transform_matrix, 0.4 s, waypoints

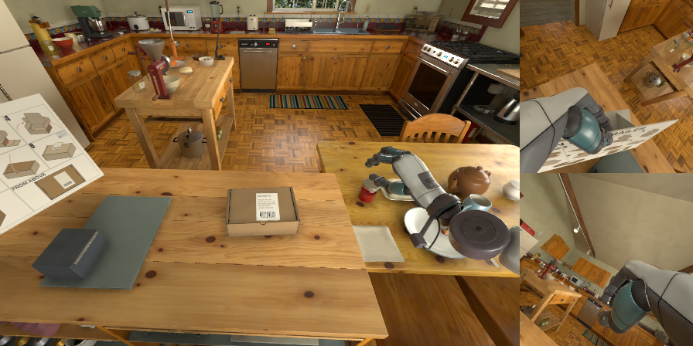R 677 -237 247, 74 37 -57, 51 25 82, 18, tips 21 38 153, 30 77 155, 6 77 154. L 513 864 387, 40 -68 -62, -30 -73 61, 0, tips 21 -50 152, 29 -67 154, 5 -70 154. Base. Head 9 41. Camera 165 13 648, 74 11 -66, 15 -99 0
right matrix: -0.445 0.508 0.737 0.677 0.896 0.252 0.366 -0.237 0.001 0.824 -0.567 0.247; gripper: 0.018; thumb: 0.021 0.038 0.153; index: 0.030 0.077 0.155; middle: 0.006 0.077 0.154
left matrix: 0.867 -0.298 0.399 0.513 0.060 -0.732 -0.678 0.864 0.494 0.612 -0.617 0.387; gripper: 0.000; thumb: 0.021 -0.050 0.152; index: 0.029 -0.067 0.154; middle: 0.005 -0.070 0.154
base: 0.000 0.000 0.000
head: 0.151 0.720

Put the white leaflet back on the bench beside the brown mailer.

right matrix: -0.445 0.509 0.737 0.677 0.896 0.252 0.367 -0.237 0.001 0.823 -0.567 0.246; thumb: 0.022 0.038 0.154
left matrix: 0.858 -0.462 0.226 0.512 -0.144 -0.637 -0.757 0.713 0.494 0.617 -0.613 0.389; thumb: 0.025 -0.076 0.141; index: 0.029 -0.049 0.147; middle: 0.006 -0.062 0.150
